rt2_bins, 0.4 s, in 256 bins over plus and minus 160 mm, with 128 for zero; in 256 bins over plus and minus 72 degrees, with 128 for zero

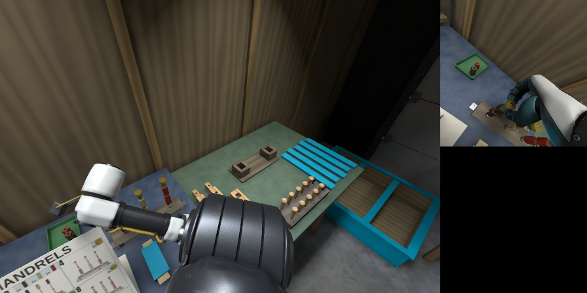R 426 -377 1007, 1 0 -100, 82 -57 1, 16, tips 15 30 124, 24 61 125, 7 60 126, -10 42 56, -22 42 51. Base. Head -79 40. Camera 7 -89 1559, 15 -75 -64, -98 -20 0

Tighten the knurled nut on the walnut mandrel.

0 128 129 128 128 128 55 252 128 128 128 128 128 128 128 128 128 128 128 128 128 128 128 128 128 128 128 128
